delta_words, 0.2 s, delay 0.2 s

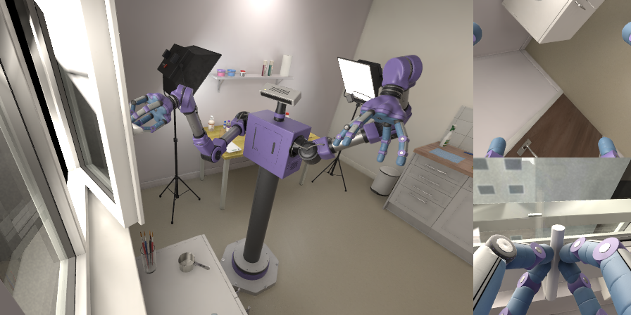R -354 344 792, -55 20 -81, 66 70 -28, 10, tips 0 -11 174, 17 8 177, 5 19 177, -13 -3 175. L 460 306 659, -26 90 -35, -45 21 87, 195, tips 0 110 179, 110 0 179, 0 -110 179, -110 0 179. Camera 1065, 5 50 87, 99 -11 0

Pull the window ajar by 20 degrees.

R up 1 tipaway 0 close 10t500505497i484496490m496483490r511503493 L right 0
